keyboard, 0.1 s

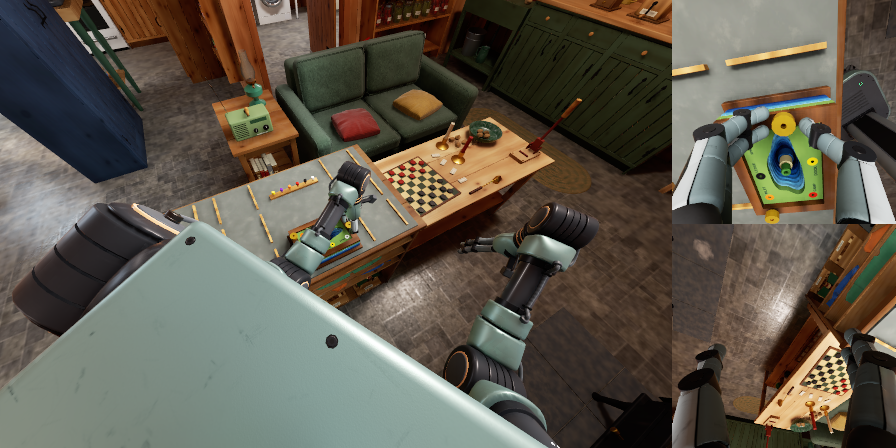R 426 580 242, 8 99 13, -85 0 53, 126, tips 0 -75 146, 12 74 147, -12 74 147. L 46 670 414, 0 100 0, 27 0 -96, 33, tips 0 25 145, 12 -24 147, -12 -24 147. Base. Head 32 58. Camera 757, 0 85 53, 100 0 0

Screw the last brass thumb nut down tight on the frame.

L> q12
